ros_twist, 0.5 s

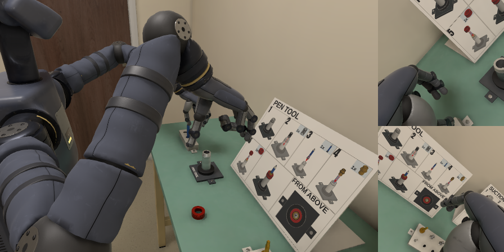R 451 -345 323, 0 0 -100, 100 0 0, 96, tips 15 -12 123, 23 106 124, 6 106 125, -10 40 66, -22 39 60. L 563 104 144, 0 0 -100, -95 31 0, 36, tips 15 -21 124, 24 -73 126, 7 -72 125, -10 -40 65, -22 -39 59. Base. Camera 252 -759 564, 28 86 -43, 95 -31 1

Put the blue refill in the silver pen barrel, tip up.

right_twist: {linear: {x: 0.000, y: 0.000, z: 0.000}, angular: {x: 0.00, y: 0.00, z: 0.00}}
right_gripper: {position: 0.096}
right_thumb: {thumb_x: 0.000, thumb_y: 0.000, thumb_z: 0.000}
right_index: {index_x: 0.000, index_y: 0.000, index_z: 0.000}
right_middle: {middle_x: 0.000, middle_y: 0.000, middle_z: 0.000}
right_ring: {ring_x: 0.000, ring_y: 0.000, ring_z: 0.000}
right_little: {little_x: 0.000, little_y: 0.000, little_z: 0.000}
left_twist: {linear: {x: 0.007, y: 0.191, z: -0.010}, angular: {x: 0.00, y: 0.00, z: 0.00}}
left_gripper: {position: 0.036}
left_thumb: {thumb_x: 0.000, thumb_y: 0.000, thumb_z: 0.000}
left_index: {index_x: 0.000, index_y: 0.000, index_z: 0.000}
left_middle: {middle_x: 0.000, middle_y: 0.000, middle_z: 0.000}
left_ring: {ring_x: 0.000, ring_y: 0.000, ring_z: 0.000}
left_little: {little_x: 0.000, little_y: 0.000, little_z: 0.000}
cmd_vel: {linear: {x: 0.000, y: 0.000}, angular: {z: 0.000}}
